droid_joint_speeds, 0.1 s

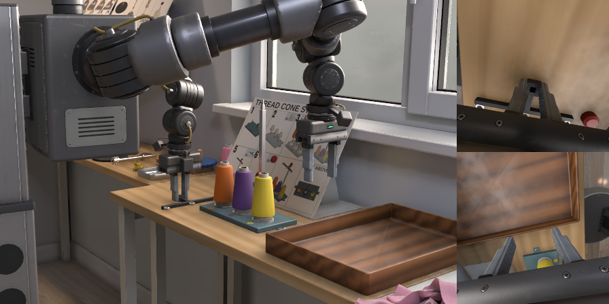R joints 111 31 -118 105 -69 13 -116, 521 -246 166, 0 0 -100, -99 -14 0, 60. L joints 92 34 -122 120 -61 -13 90, 412 246 14, 0 0 -100, 99 14 0, 21. Torso joints 690. Base. Camera -324 -1345 482, 48 86 -19, 87 -49 1

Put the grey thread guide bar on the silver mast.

[0.00, 0.00, 0.00, 0.01, 0.00, 0.00, 0.00, 0.45, 0.11, 0.02, 0.04, 0.10, -0.07, 0.08, -0.01, 1.00, 0.000, 0.000, 0.000, 0.00]
